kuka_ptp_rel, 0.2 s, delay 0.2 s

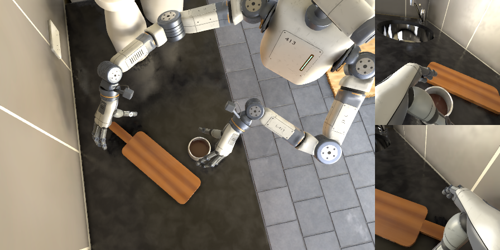R joints 65 52 -48 50 91 -59 1, 596 -362 69, 6 44 -90, 99 -12 1, 96, tips 15 -31 112, 21 124 112, 4 125 113, -12 125 109, -29 120 89. L joints 60 16 -78 111 7 -82 134, 489 -97 83, 40 -66 -64, -86 -51 0, 96, tips 15 12 123, 21 -106 124, 4 -106 125, -13 -107 122, -28 -104 102. Torso joints 577. Camera 698 -15 1109, -23 -15 -96, -55 83 0

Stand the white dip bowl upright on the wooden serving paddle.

L: PTP_REL {A1 -1.14, A2 0.09, A3 -0.59, A4 -1.08, A5 -1.39, A6 1.37, A7 0.48}
